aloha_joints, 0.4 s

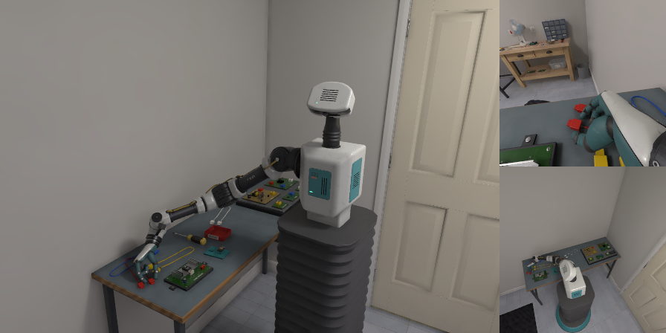R joints 13 51 55 102 -53 -18, 457 -523 13, 20 64 -74, 96 -29 0, 15, tips 16 26 124, 15 68 125, 6 43 75, -10 40 67, -21 39 60. Torso joints 375. Base. Camera 1217 525 888, -76 -56 -31, -60 80 1
[0.234, 0.897, 0.964, 1.789, -0.930, -0.309, 0.16, 0.016, 0.026, 0.124, 0.015, 0.068, 0.125, 0.006, 0.043, 0.075, -0.010, 0.040, 0.067, -0.021, 0.039, 0.060, 0.375, 0.000, 0.000, 0.000]

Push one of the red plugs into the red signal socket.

[0.234, 0.895, 0.963, 1.789, -0.929, -0.312, 0.04, 0.015, 0.034, 0.124, 0.015, 0.062, 0.125, 0.006, 0.043, 0.075, -0.010, 0.040, 0.067, -0.021, 0.039, 0.060, 0.375, 0.000, 0.000, 0.000]
